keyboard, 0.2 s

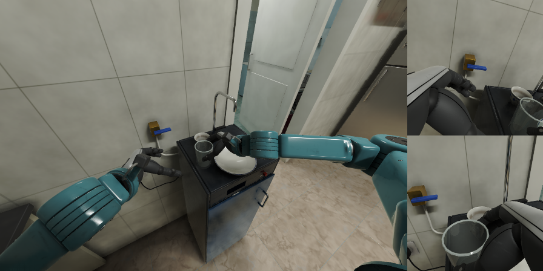R 8 349 376, -71 70 3, 4 0 100, 55, tips 16 12 124, 22 83 125, 4 81 125. L -108 300 278, 61 59 52, 65 -1 -76, 96, tips 15 9 124, 21 -102 125, 4 -102 125. Camera 417, 0 59 81, 100 0 0

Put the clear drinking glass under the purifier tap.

R> a1 r5 x15 thumb -1 0 0 middle 1 0 0
